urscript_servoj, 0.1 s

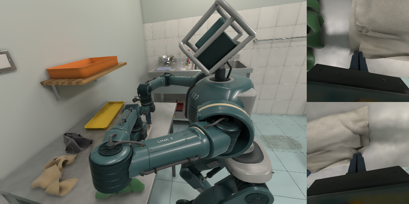R joints 86 31 -82 113 90 -97 86, 387 -78 859, 0 1 -100, -8 -100 -1, 2. L joints 101 42 -101 122 95 -83 70, 370 136 845, 0 0 -100, -14 -99 0, 2. Torso joints 270. Base. Camera 121 606 1330, 28 -86 -42, -96 -26 -10
servoj([1.5065, 0.5393, -1.4258, 1.9753, 1.5653, -1.6902, 1.5096]) # right
rq_move(251) # right
servoj([1.7610, 0.7398, -1.7572, 2.1224, 1.6580, -1.4473, 1.2284]) # left
rq_move(251) # left
set_torso([0.270])
set_base([0.000, 0.000, 0.0000])

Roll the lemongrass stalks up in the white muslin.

servoj([1.5074, 0.5524, -1.4202, 2.0067, 1.5728, -1.6937, 1.5355]) # right
rq_move(248) # right
servoj([1.7656, 0.7381, -1.7521, 2.1183, 1.6658, -1.4526, 1.2257]) # left
rq_move(248) # left
set_base([0.000, 0.000, 0.0001])
